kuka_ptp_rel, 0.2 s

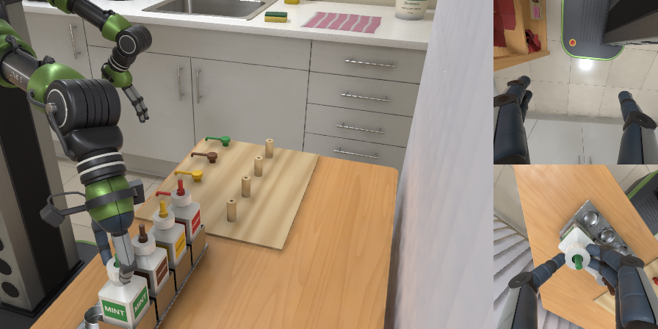R joints 24 11 75 -14 -50 -157, 540 -446 922, -2 1 -100, -75 66 2, 28, tips 0 -22 144, 12 23 146, -12 23 146. L joints 1 -33 96 0 -103 -1, 121 222 820, 0 0 -100, -100 0 0, 126, tips 0 75 145, 12 -74 147, -12 -74 147. Torso joints 825. Base. Camera 873 -877 1394, -27 82 -50, 95 32 1

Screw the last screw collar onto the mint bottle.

R: PTP_REL {A1 -0.86, A2 0.48, A3 -0.58, A4 -5.34, A5 -2.01, A6 9.16}
R: GRIP(13.2)
R: SET_thumb({thumb_x 0.0, thumb_y 1.0, thumb_z -0.1})
R: SET_index({index_x 0.0, index_y -2.1, index_z -0.9})
R: SET_middle({middle_x 0.0, middle_y -1.9, middle_z -0.5})
